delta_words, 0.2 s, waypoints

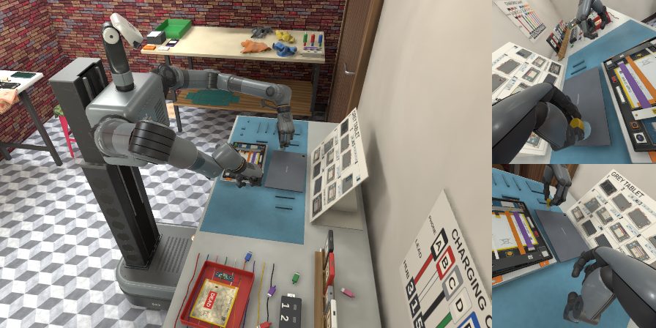R 0 865 879, -9 100 4, 93 7 37, 14, tips 17 25 107, 26 68 109, 6 44 75, -13 40 67. L 152 876 1158, -1 100 -4, -22 4 97, 14, tips 16 -29 123, 25 -59 125, 6 -59 125, -14 -43 56. Base. Camera 950, -1 65 76, 100 1 0

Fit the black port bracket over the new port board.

R right 4 near 16 tipnear 1 cw 8 tipleft 1 close 1t500501500i500501500m500500499r500500500 L down 8 near 39 ccw 3 close 14t505465485i498521491m500515492r500500500 B500500500
